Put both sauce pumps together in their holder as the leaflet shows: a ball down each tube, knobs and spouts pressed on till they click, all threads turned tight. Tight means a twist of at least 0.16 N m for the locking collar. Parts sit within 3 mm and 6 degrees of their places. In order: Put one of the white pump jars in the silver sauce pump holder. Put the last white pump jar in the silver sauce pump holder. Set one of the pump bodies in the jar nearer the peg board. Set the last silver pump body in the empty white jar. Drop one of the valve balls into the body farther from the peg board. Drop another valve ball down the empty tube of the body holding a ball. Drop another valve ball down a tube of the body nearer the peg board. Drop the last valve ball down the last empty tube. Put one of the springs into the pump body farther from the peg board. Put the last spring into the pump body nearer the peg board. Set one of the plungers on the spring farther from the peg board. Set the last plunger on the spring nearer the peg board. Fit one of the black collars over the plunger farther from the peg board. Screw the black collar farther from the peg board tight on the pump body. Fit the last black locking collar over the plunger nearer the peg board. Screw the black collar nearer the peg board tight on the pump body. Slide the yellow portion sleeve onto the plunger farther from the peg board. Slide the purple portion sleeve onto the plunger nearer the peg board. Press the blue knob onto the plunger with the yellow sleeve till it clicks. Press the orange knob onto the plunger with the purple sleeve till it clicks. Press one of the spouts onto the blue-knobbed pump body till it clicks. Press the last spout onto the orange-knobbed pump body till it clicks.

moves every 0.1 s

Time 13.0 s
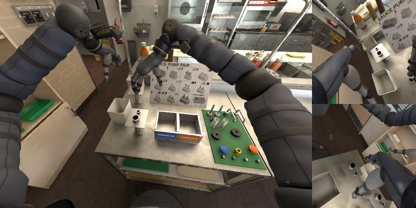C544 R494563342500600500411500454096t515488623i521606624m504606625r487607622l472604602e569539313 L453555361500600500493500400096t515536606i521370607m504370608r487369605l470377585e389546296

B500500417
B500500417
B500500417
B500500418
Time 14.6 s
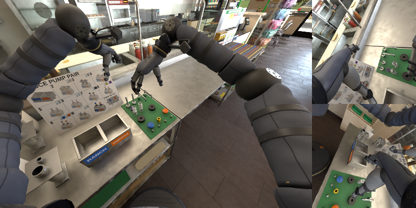C544 R494563342500600500411500454096t515488623i521606624m504606625r487607622l472604602e571539312 L453555361500600500493500400096t515536606i521370607m504370608r487369605l470377585e390546298

B500500472
B500500478
R499500500 L499499500 B500500484
R498500500500499500500 L498500500 B500500491
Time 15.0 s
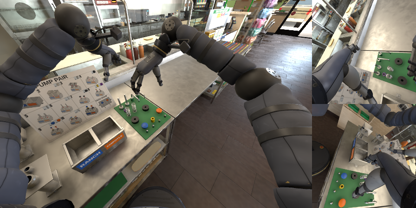C544 R493563342500600500411500454096t515488623i521606624m504606625r487607622l472604602e572539311 L452555361500600500493500400096t515536606i521370607m504370608r487369605l470377585e391546299

hold
hold
R500500500
hold
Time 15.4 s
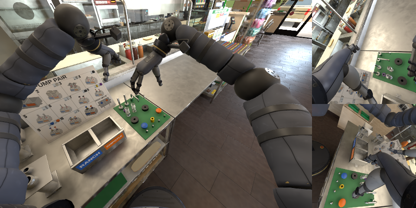C544 R493563342500600500412500453096t515488623i521606624m504606625r487607622l472604602e572539311 L452555361500600500493500400096t515536606i521370607m504370608r487369605l470377585e391547299

hold
R501508500 L491501497500496500500t500495504i500505504m500505504r500505504l501502502
R501517501 L479502494500491500500t500494504i500504503m500502501
R502526501500501500500 L467503490500485500500t500498503i500504503m500503503r500504503
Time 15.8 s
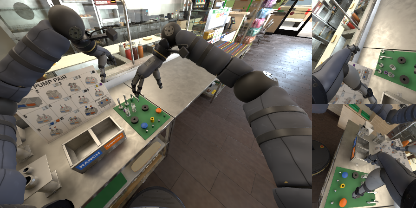C544 R494568342500600500411500453096t515488623i521606624m504606625r487607622l472604602e572541311 L446556360500600500503500400096t515532610i521374610m504373610r487373608l471380590e388547297

R503531501 L458503487500481500500t500497503i500503502m500501501l500499499
R503527501500501500500 L453504485500478500500t500488507i500508504m500505502
R502518501 L451504484500477500500t500499501i500501501m500501501
R501509500 L450504485500477500500t500492504i500504502m500503501
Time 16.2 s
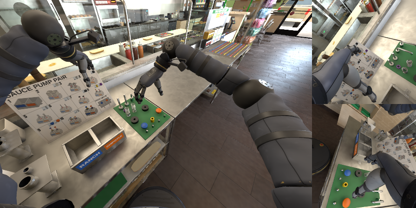C544 R495578343500600500411500455096t515488623i521606624m504606625r487607622l472604602e575548311 L425558353501600500536500407096t515526614i521378613m504375612r487374608l471379588e379548287

L450505485500477500500t500507496i500496498m500499500
R500500500 L450505485499478501500t500505497e484499474
L451504485499478501500m500499500e485496473
L451504484500477500500e487499475
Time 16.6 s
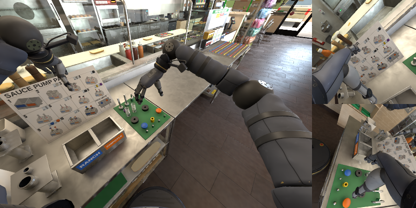C544 R495579343500600500411500455096t515488623i521606624m504606625r487607622l472604602e575549311 L403560346501600500566500425096t515531611i521376611m504375612r487374608l471379588e372548275

Re502496500 L451504485500477500500e490502476
L450505485499477501500
L450505485500477501500
L451505485500477501500
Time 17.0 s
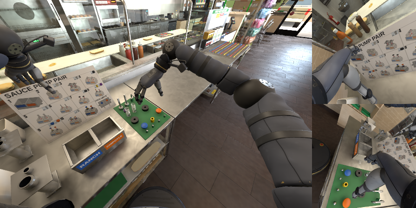C544 R495579343500600500411500455096t515488623i521606624m504606625r487607622l472604602e576548311 L383562341500600500586500449096t515532611i521375611m504375612r487374608l471379588e367549265

L451504485500477500500
L451504485500478500500
L450505485500478501500
L450505484500477501500
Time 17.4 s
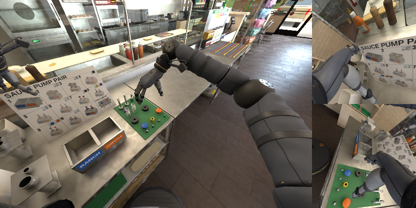C544 R495579343500600500411500455096t515488623i521606624m504606625r487607622l472604602e576548311 L358565333500600500599500486096t515532611i521375611m504375612r487374608l471379588e365549258

L451505485500477500500
L451504485500477501500
L451504485499477501500
L451504485500477501500
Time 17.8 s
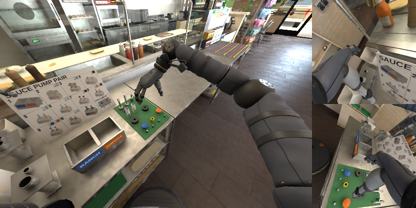C544 R495579343500600500411500455096t515488623i521606624m504606625r487607622l472604602e576548311 L338566327501600500598499517096t515532611i521375611m504375612r487374608l471379588e365547256

L451505485500478501500
L451506485500478501500e504493511
L452509486500478501500e505490514
L457518488500480501500
